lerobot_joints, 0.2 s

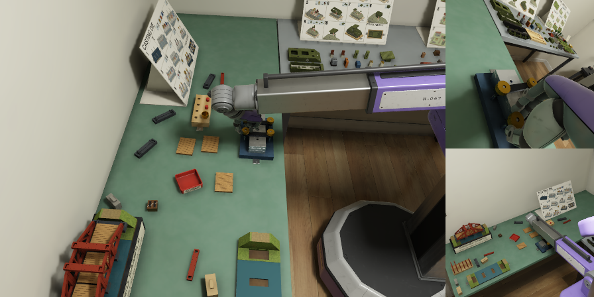R joints 0 81 282 -23 -110 140, 724 -82 77, 0 1 -100, -79 -61 0, 20, tips 17 29 122, 24 63 122, 6 64 123, -8 29 64, -18 31 56. Torso joints 702. Base. Camera 758 807 975, 3 -66 -75, -100 -7 2
{"j1.pos": 0.3, "j2.pos": 80.7, "j3.pos": 282.4, "j4.pos": -22.8, "j5.pos": -109.9, "j6.pos": 139.9, "grip.pos": 22, "thumb_x.pos": 17.0, "thumb_y.pos": 28.5, "thumb_z.pos": 121.9, "index_x.pos": 24.2, "index_y.pos": 63.0, "index_z.pos": 122.2, "middle_x.pos": 6.0, "middle_y.pos": 64.4, "middle_z.pos": 123.0, "ring_x.pos": -8.2, "ring_y.pos": 29.1, "ring_z.pos": 64.3, "little_x.pos": -17.9, "little_y.pos": 30.8, "little_z.pos": 56.4, "t1.pos": 701.6, "forward.pos": 0.0, "left.pos": 0.0, "turn_left.pos": 0.0}

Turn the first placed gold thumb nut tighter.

{"j1.pos": -1.1, "j2.pos": 80.5, "j3.pos": 260.9, "j4.pos": -28.7, "j5.pos": -103.9, "j6.pos": 127.4, "grip.pos": 23, "thumb_x.pos": 18.0, "thumb_y.pos": 27.5, "thumb_z.pos": 121.9, "index_x.pos": 24.2, "index_y.pos": 63.7, "index_z.pos": 122.2, "middle_x.pos": 6.0, "middle_y.pos": 65.4, "middle_z.pos": 123.0, "ring_x.pos": -7.2, "ring_y.pos": 29.1, "ring_z.pos": 64.3, "little_x.pos": -16.2, "little_y.pos": 30.8, "little_z.pos": 56.6, "t1.pos": 701.6, "forward.pos": 0.0, "left.pos": 0.0, "turn_left.pos": 0.0}
